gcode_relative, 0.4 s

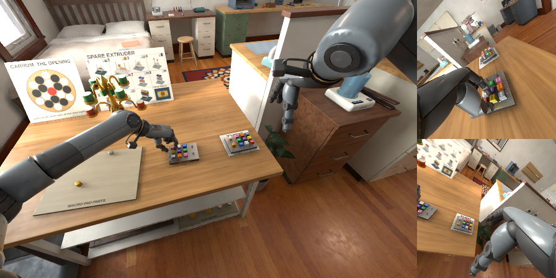R 493 -154 1142, 0 0 -100, 100 0 0, 96, tips 17 -13 122, 29 106 123, 6 107 125, -18 107 121. L 598 202 854, 4 -14 -99, -47 87 -14, 7, tips 17 -30 124, 25 -64 125, 6 -44 72, -13 -40 64. Camera 130 5 1405, 69 5 -72, 7 -100 0

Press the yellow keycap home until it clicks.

T2 G91 G1 X-2.3 Y7.1 Z0.8 A5.0 B2.6 C0.1 S7.9
T2 M100 (middle) 0.0 0.1 1.1
T2 M100 (ring) 0.0 0.0 1.1
